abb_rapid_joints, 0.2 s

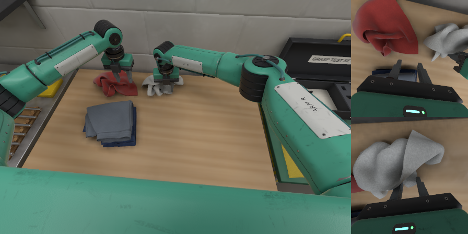R joints 77 -6 -100 48 -93 75 -133, 677 97 822, 0 0 -100, 14 -99 -1, 37. L joints 63 43 -65 90 70 -96 42, 641 279 911, 0 0 -100, 0 -100 0, 44. Torso joints 661. Base. Head 5 57. Camera 126 8 1438, 54 5 -84, 9 -100 0
T_ROB_R: MoveAbsJ [77.4,-6.0,-100.5,48.2,-93.3,74.6,-132.6], vmax, fine, tool0;
T_ROB_R: g_MoveTo 36.7;
T_ROB_L: MoveAbsJ [63.2,42.6,-64.5,89.6,70.2,-95.9,41.6], vmax, fine, tool0;
T_ROB_L: g_MoveTo 44.1;
Set_torso [660.9];
Set_base [0.0,0.0,0.0];
Set_head [5.0,57.0];

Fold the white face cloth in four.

T_ROB_R: MoveAbsJ [77.4,-6.1,-100.5,47.9,-93.2,74.7,-132.7], vmax, fine, tool0;
T_ROB_R: g_MoveTo 39.7;
